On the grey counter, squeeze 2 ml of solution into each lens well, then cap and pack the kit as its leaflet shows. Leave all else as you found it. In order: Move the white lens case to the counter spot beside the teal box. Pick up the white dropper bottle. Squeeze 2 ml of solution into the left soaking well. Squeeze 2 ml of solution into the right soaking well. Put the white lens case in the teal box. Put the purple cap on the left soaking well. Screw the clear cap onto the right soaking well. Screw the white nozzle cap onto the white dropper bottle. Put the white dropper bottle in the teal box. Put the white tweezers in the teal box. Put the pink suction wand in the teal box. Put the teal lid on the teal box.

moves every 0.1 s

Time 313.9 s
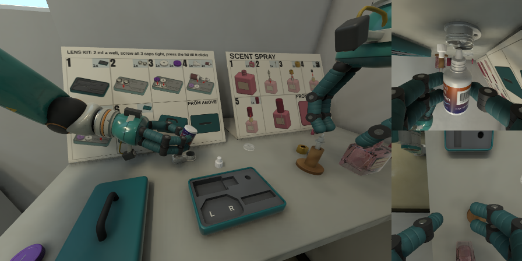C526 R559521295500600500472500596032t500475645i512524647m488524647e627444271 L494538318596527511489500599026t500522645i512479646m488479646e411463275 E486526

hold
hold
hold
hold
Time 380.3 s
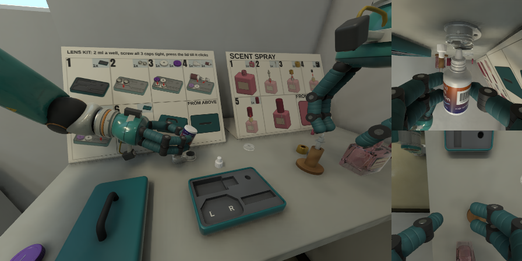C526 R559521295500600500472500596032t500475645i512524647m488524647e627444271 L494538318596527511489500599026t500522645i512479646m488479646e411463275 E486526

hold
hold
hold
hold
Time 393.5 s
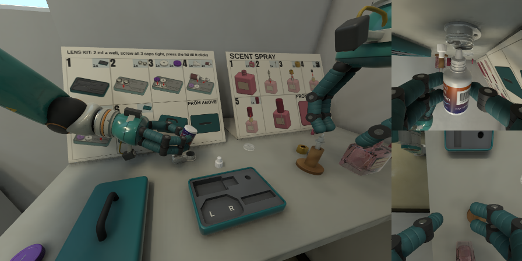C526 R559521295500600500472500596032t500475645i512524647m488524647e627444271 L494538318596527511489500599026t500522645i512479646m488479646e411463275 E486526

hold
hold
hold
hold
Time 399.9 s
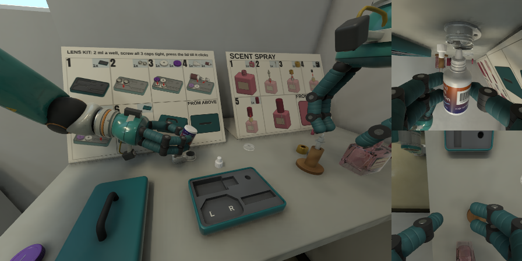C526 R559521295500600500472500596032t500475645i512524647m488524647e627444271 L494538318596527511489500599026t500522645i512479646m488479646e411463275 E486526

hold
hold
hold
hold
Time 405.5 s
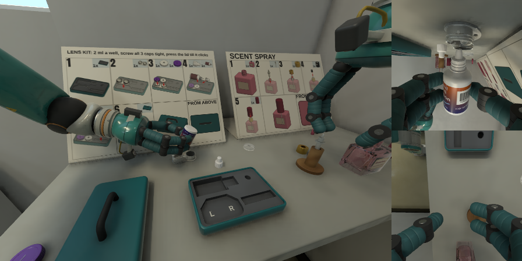C526 R559521295500600500472500596032t500475645i512524647m488524647e627444271 L494538318596527511489500599026t500522645i512479646m488479646e411463275 E486526

hold
hold
hold
hold
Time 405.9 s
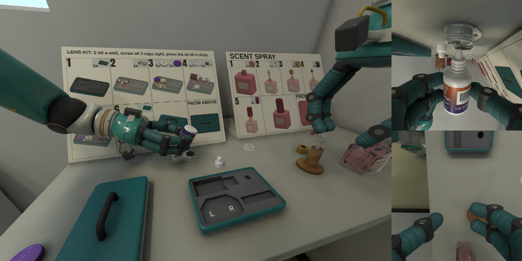C526 R559521295500600500472500596032t500475645i512524647m488524647e627444271 L494538318596527511489500599026t500522645i512479646m488479646e411463275 E486526

Li500508498m500511496
hold
hold
hold
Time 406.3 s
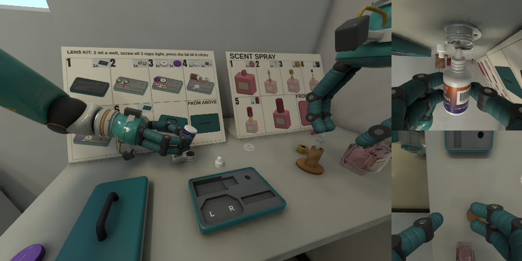C526 R559521295500600500472500596032t500475645i512524647m488524647e627444271 L494538318596527511489500599026t500522645i512479646m488479646e411463275 E486526

hold
hold
hold
hold
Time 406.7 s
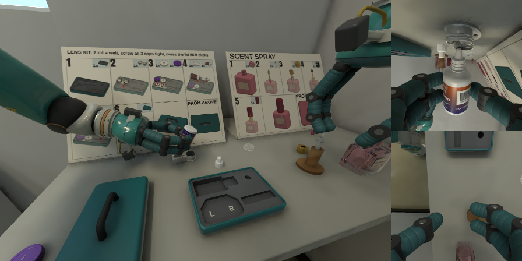C526 R559521295500600500472500596032t500475645i512524647m488524647e627444271 L494538318596527511489500599026t500522645i512479646m488479646e411463275 E486526

hold
hold
hold
hold
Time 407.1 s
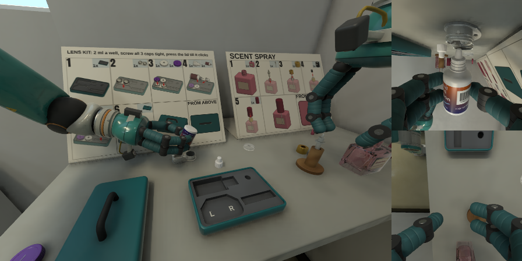C526 R559521295500600500472500596032t500475645i512524647m488524647e627444271 L494538318596527511489500599026t500522645i512479646m488479646e411463275 E486526

hold
hold
hold
hold
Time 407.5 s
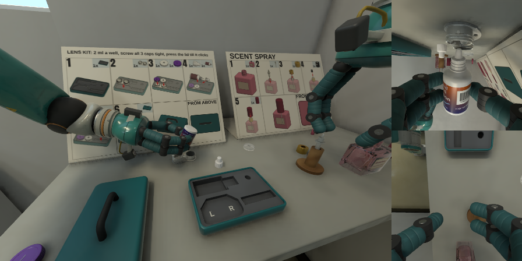C526 R559521295500600500472500596032t500475645i512524647m488524647e627444271 L494538318596527511489500599026t500522645i512479646m488479646e411463275 E486526

hold
hold
hold
hold
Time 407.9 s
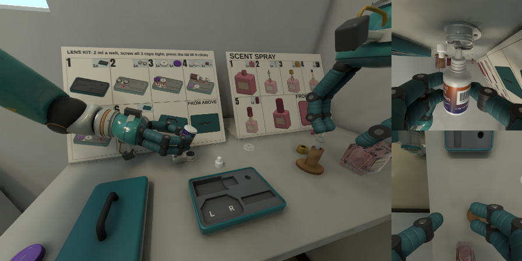C526 R559521295500600500472500596032t500475645i512524647m488524647e627444271 L494538318596527511489500599026t500522645i512479646m488479646e411463275 E486526

hold
hold
hold
hold
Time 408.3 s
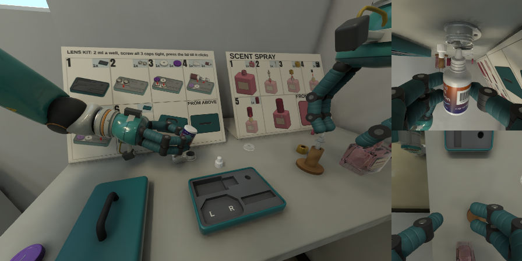C526 R559521295500600500472500596032t500475645i512524647m488524647e627444271 L494538318596527511489500599026t500522645i512479646m488479646e411463275 E486526

hold
hold
hold
hold
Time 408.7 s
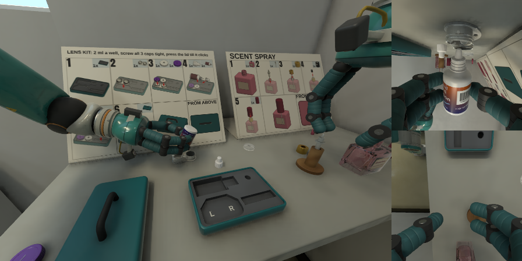C526 R559521295500600500472500596032t500475645i512524647m488524647e627444271 L494538318596527511489500599026t500522645i512479646m488479646e411463275 E486526

hold
hold
hold
hold
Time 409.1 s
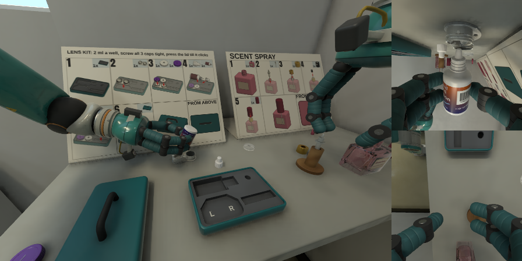C526 R559521295500600500472500596032t500475645i512524647m488524647e627444271 L494538318596527511489500599026t500522645i512479646m488479646e411463275 E486526

hold
hold
hold
hold
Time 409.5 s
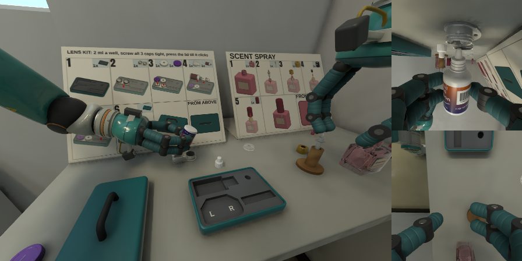C526 R559521295500600500472500596032t500475645i512524647m488524647e627444271 L494538318596527511489500599026t500522645i512479646m488479646e411463275 E486526

hold
hold
hold
hold
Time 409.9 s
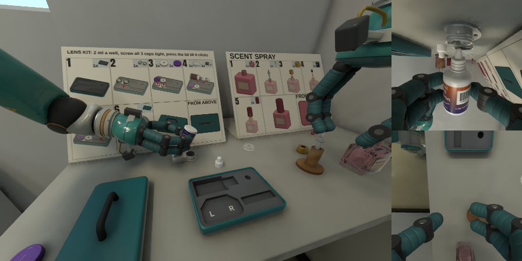C526 R559521295500600500472500596032t500475645i512524647m488524647e627444271 L494538318596527511489500599026t500522645i512479646m488479646e411463275 E486526

hold
hold
hold
hold
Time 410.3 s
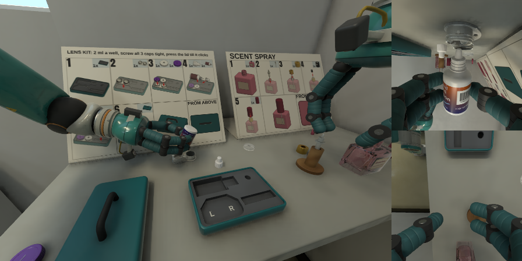C526 R559521295500600500472500596032t500475645i512524647m488524647e627444271 L494538318596527511489500599026t500522645i512479646m488479646e411463275 E486526

hold
hold
hold
hold
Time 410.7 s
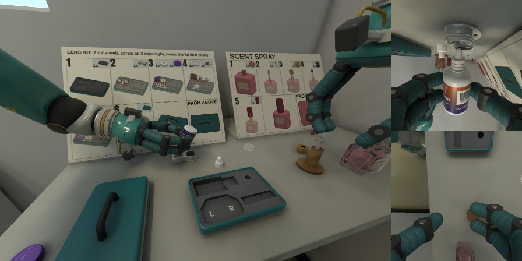C526 R559521295500600500472500596032t500475645i512524647m488524647e627444271 L494538318596527511489500599026t500522645i512479646m488479646e411463275 E486526

hold
hold
hold
hold
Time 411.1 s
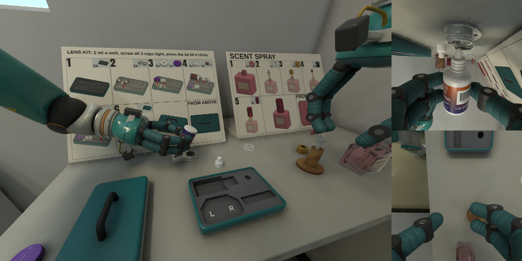C526 R559521295500600500472500596032t500475645i512524647m488524647e627444271 L494538318596527511489500599026t500522645i512479646m488479646e411463275 E486526

hold
hold
hold
hold
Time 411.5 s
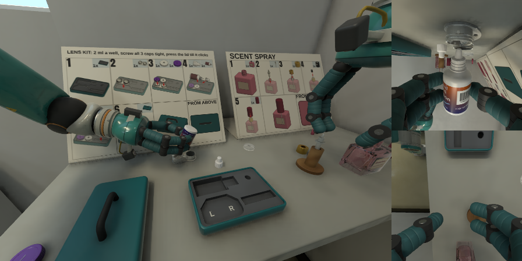C526 R559521295500600500472500596032t500475645i512524647m488524647e627444271 L494538318596527511489500599026t500522645i512479646m488479646e411463275 E486526

hold
hold
hold
hold
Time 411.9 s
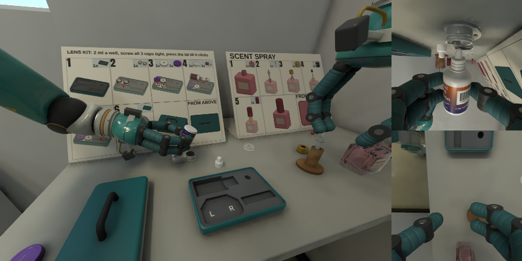C526 R559521295500600500472500596032t500475645i512524647m488524647e627444271 L494538318596527511489500599026t500522645i512479646m488479646e411463275 E486526

hold
Li500509498m500510497
hold
hold
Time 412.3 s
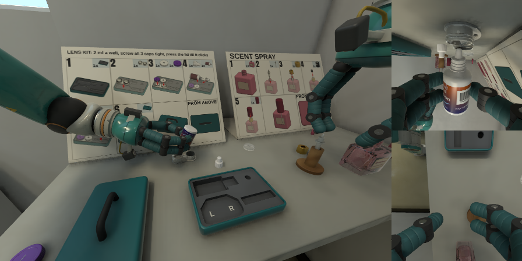C526 R559521295500600500472500596032t500475645i512524647m488524647e627444271 L494538318596527511489500599026t500522645i512479647m488479646e411463275 E486526

hold
hold
hold
hold
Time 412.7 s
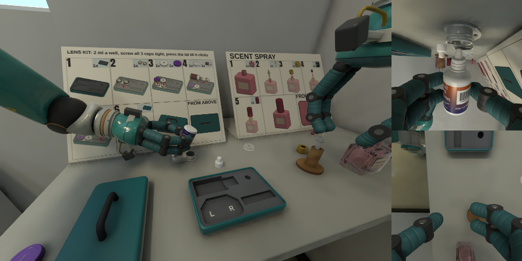C526 R559521295500600500472500596032t500475645i512524647m488524647e627444271 L494538318596527511489500599026t500522645i512479647m488479646e411463275 E486526

hold
hold
hold
hold
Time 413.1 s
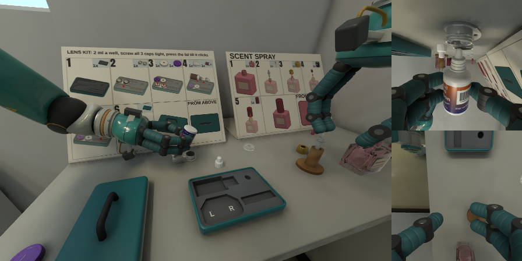C526 R559521295500600500472500596032t500475645i512524647m488524647e627444271 L494538318596527511489500599026t500522645i512479647m488479646e411463275 E486526

hold
hold
hold
hold
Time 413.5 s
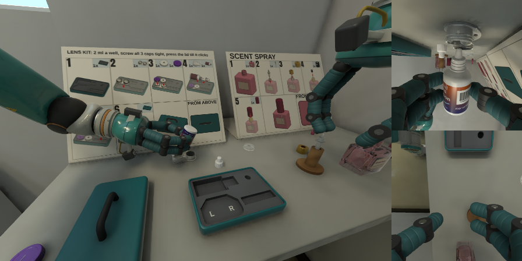C526 R559521295500600500472500596032t500475645i512524647m488524647e627444271 L494538318596527511489500599026t500522645i512479647m488479646e411463275 E486526

hold
hold
hold
hold
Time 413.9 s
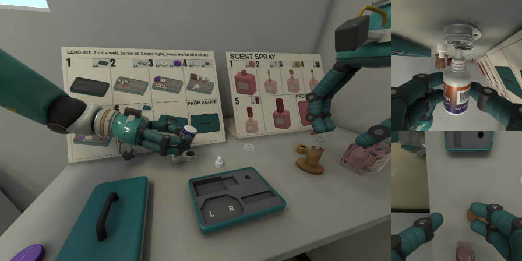C526 R559521295500600500472500596032t500475645i512524647m488524647e627444271 L494538318596527511489500599026t500522645i512479647m488479646e411463275 E486526

hold
hold
hold
hold
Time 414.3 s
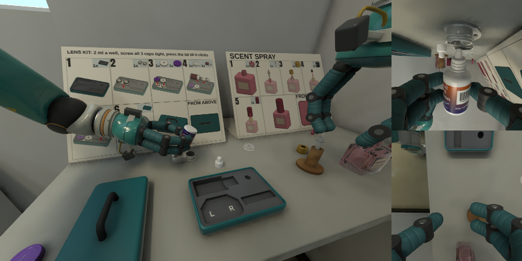C526 R559521295500600500472500596032t500475645i512524647m488524647e627444271 L494538318596527511489500599026t500522645i512479647m488479646e411463275 E486526

hold
hold
hold
hold
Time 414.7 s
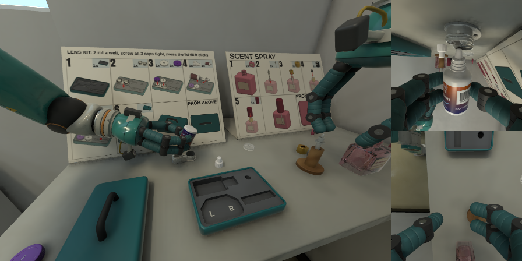C526 R559521295500600500472500596032t500475645i512524647m488524647e627444271 L494538318596527511489500599026t500522645i512479647m488479646e411463275 E486526

hold
hold
hold
hold
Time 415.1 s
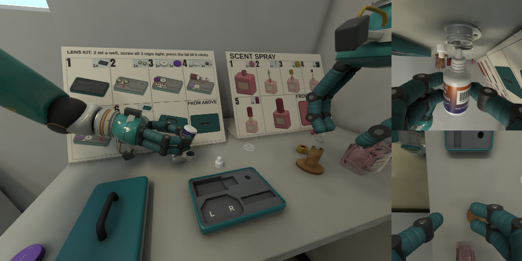C526 R559521295500600500472500596032t500475645i512524647m488524647e627444271 L494538318596527511489500599026t500522645i512479647m488479646e411463275 E486526

hold
hold
hold
Li500510497
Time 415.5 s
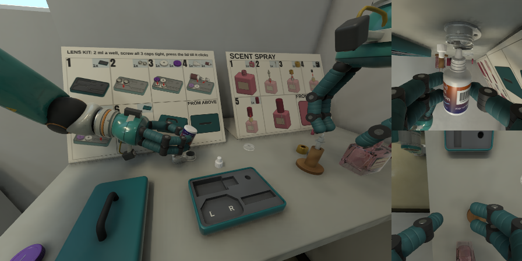C526 R559521295500600500472500596032t500475645i512524647m488524647e627444271 L494538318596527511489500599026t500522645i512479647m488479646e411463275 E486526

hold
hold
hold
hold
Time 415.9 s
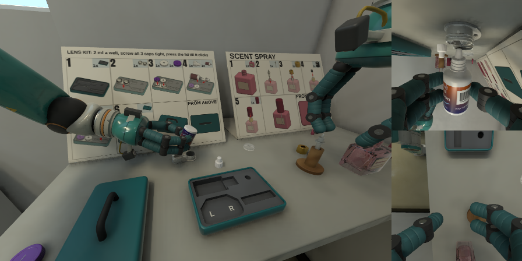C526 R559521295500600500472500596032t500475645i512524647m488524647e627444271 L494538318596527511489500599026t500522645i512479647m488479646e411463275 E486526

hold
hold
hold
hold
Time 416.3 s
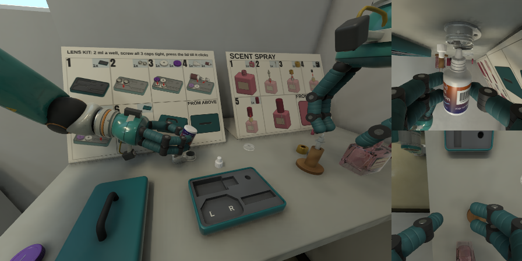C526 R559521295500600500472500596032t500475645i512524647m488524647e627444271 L494538318596527511489500599026t500522645i512479647m488479646e411463275 E486526

hold
hold
hold
hold
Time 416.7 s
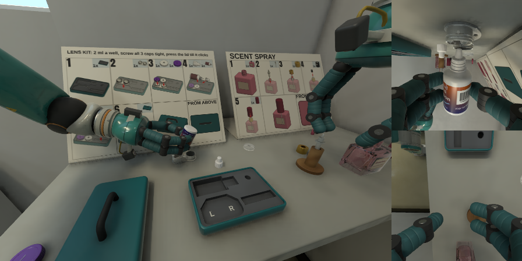C526 R559521295500600500472500596032t500475645i512524647m488524647e627444271 L494538318596527511489500599026t500522645i512479647m488479646e411463275 E486526

hold
hold
hold
hold
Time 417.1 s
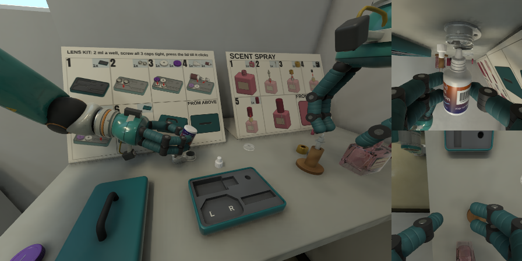C526 R559521295500600500472500596032t500475645i512524647m488524647e627444271 L494538318596527511489500599026t500522645i512479647m488479646e411463275 E486526

hold
hold
hold
hold
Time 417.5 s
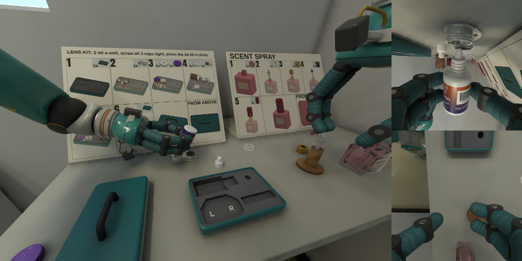C526 R559521295500600500472500596032t500475645i512524647m488524647e627444271 L494538318596527511489500599026t500522645i512479647m488479646e411463275 E486526

hold
hold
hold
hold
